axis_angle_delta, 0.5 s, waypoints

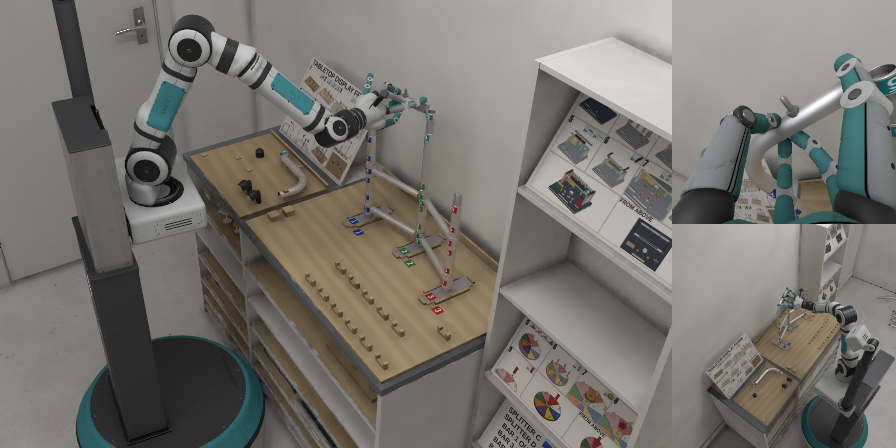R 719 -108 466, 94 35 0, 0 0 -100, 19, tips 0 -19 146, 89 -29 145, 9 14 145, -9 14 145, -98 -32 141. Base. Camera -231 -1771 1488, 34 72 -60, 91 -42 1

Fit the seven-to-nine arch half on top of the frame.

position: 0.0 0.0 -1.4; gripper: 2.0; thumb: 0.0 3.2 -2.5; middle: 0.7 -2.6 -1.2; ring: -0.7 -2.6 -1.2; little: -0.2 -0.1 -0.2
